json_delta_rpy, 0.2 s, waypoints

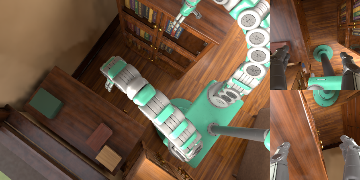R 537 -330 385, 0 0 -100, 13 99 0, 126, tips 0 -75 146, 12 74 147, -12 74 147. L 605 175 338, 0 0 -100, -13 -99 0, 126, tips 0 75 145, 12 -74 147, -12 -74 147. Camera 375 275 1336, 12 -12 -99, -77 -64 -1

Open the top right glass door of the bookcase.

{"right": {"position": {"x": -1.1, "y": 4.5, "z": -0.2}, "rotation": {"roll": 0.0, "pitch": 0.0, "yaw": 1.5}}, "left": {"position": {"x": 0.8, "y": -14.3, "z": -6.5}, "grip": 0.90, "thumb": {"thumb_x": 0.0, "thumb_y": -12.2, "thumb_z": 0.0}, "index": {"index_x": 0.0, "index_y": 12.2, "index_z": 0.0}, "middle": {"middle_x": 0.0, "middle_y": 12.2, "middle_z": 0.0}}}
